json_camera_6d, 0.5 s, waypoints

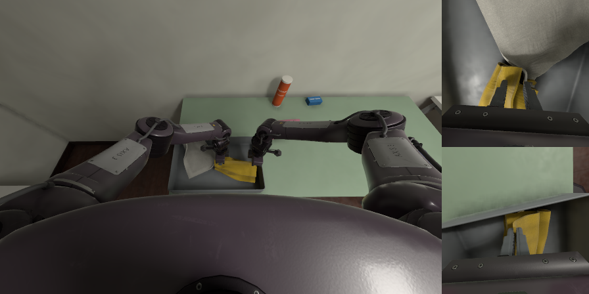R 183 85 811, 3 50 87, -12 86 -49, 4. L -2 79 859, -1 52 85, 5 -85 52, 30. Base. Head 0 62. Camera 852, 0 -47 -89
{"right": {"position": [0.183, 0.085, 0.811], "rotation": [0.992, 0.090, -0.087, -0.121, 0.862, -0.492], "gripper": 0.004}, "left": {"position": [-0.002, 0.079, 0.859], "rotation": [-0.999, -0.050, 0.021, 0.053, -0.853, 0.519], "gripper": 0.030}, "base": [0.000, 0.000, 0.000], "head": [0.001, 1.082]}

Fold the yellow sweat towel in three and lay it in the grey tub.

{"right": {"position": [0.183, 0.085, 0.811], "rotation": [0.992, 0.090, -0.087, -0.121, 0.862, -0.492], "gripper": 0.006}, "left": {"position": [-0.004, 0.082, 0.861], "rotation": [-0.999, -0.049, 0.022, 0.053, -0.854, 0.518], "gripper": 0.030}, "base": [0.000, 0.000, 0.000], "head": [0.000, 1.082]}
